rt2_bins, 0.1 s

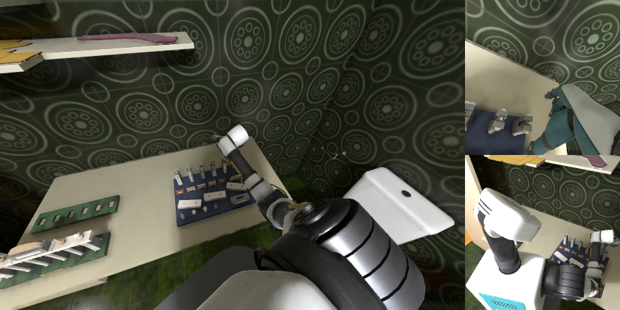R 527 -439 164, 0 0 -100, 77 -63 0, 72, tips 15 -12 123, 15 106 124, 6 44 75, -10 40 66, -21 39 60. Base. Head -38 46. Camera 55 -55 764, 55 -43 -72, -62 -79 0

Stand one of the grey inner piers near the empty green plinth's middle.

0 128 128 126 128 128 128 73 128 131 129 128 124 129 128 128 128 128 128 128 128 128 128 128 128 128 128 128
